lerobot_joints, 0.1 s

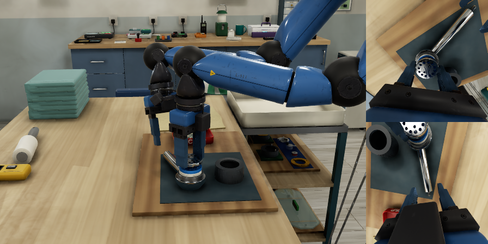R joints 5 31 68 18 -104 -103, 601 -192 79, -7 30 -95, 98 21 -1, 54. L joints -28 35 65 0 -100 159, 570 -47 89, 0 0 -100, -76 -66 0, 55. Torso joints 815. Base. Camera 734 749 473, -17 -92 -34, -98 18 -1
{"right_j1.pos": 4.6, "right_j2.pos": 31.1, "right_j3.pos": 68.0, "right_j4.pos": 17.7, "right_j5.pos": -104.1, "right_j6.pos": -103.2, "right_grip.pos": 57, "left_j1.pos": -28.3, "left_j2.pos": 34.8, "left_j3.pos": 65.5, "left_j4.pos": -0.2, "left_j5.pos": -100.5, "left_j6.pos": 159.2, "left_grip.pos": 59, "t1.pos": 815.2, "forward.pos": 0.0, "left.pos": 0.0, "turn_left.pos": 0.0}

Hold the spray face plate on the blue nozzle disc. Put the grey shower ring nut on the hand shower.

{"right_j1.pos": 4.6, "right_j2.pos": 31.1, "right_j3.pos": 68.0, "right_j4.pos": 17.7, "right_j5.pos": -104.0, "right_j6.pos": -103.2, "right_grip.pos": 57, "left_j1.pos": -28.3, "left_j2.pos": 34.8, "left_j3.pos": 64.5, "left_j4.pos": -0.2, "left_j5.pos": -99.5, "left_j6.pos": 159.2, "left_grip.pos": 46, "t1.pos": 815.2, "forward.pos": 0.1, "left.pos": 0.1, "turn_left.pos": 0.0}
